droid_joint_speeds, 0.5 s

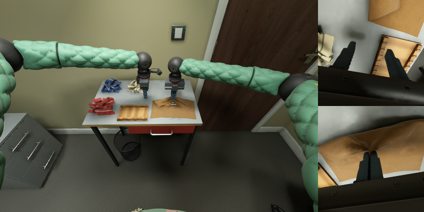R joints 78 36 -88 101 84 -89 65, 749 -90 861, -10 0 -99, 0 -100 0, 2. L joints 94 34 -106 103 90 -76 -21, 758 80 892, 0 0 -100, -100 0 0, 60. Torso joints 659. Base. Head 0 46. Camera 145 -1 1418, 69 0 -72, 0 -100 0

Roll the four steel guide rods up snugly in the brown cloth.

[-0.05, 0.07, -0.09, 0.21, -0.26, 0.14, 0.17, 0.99, 0.00, 0.00, 0.00, 0.00, 0.00, 0.00, 0.00, 0.45, -0.002, 0.000, 0.000, 0.000, 0.00, 0.00]
